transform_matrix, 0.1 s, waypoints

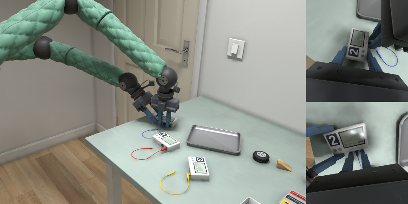R 731 -607 26, 0 0 -100, 27 -96 0, 22. L 761 -548 23, 19 -71 -67, -97 -26 0, 59. Camera -114 -1221 592, 71 57 -41, 64 -77 3
right matrix: 0.964 0.265 0.005 0.731 0.265 -0.964 0.001 -0.607 0.005 0.000 -1.000 0.026; gripper: 0.022
left matrix: 0.179 -0.965 0.191 0.761 -0.649 -0.262 -0.715 -0.548 0.740 0.004 -0.673 0.023; gripper: 0.059

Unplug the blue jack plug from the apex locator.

right matrix: 0.964 0.266 -0.001 0.731 0.266 -0.964 -0.003 -0.606 -0.001 0.002 -1.000 0.021
left matrix: 0.179 -0.965 0.193 0.761 -0.652 -0.264 -0.711 -0.548 0.736 0.001 -0.677 0.023; gripper: 0.046
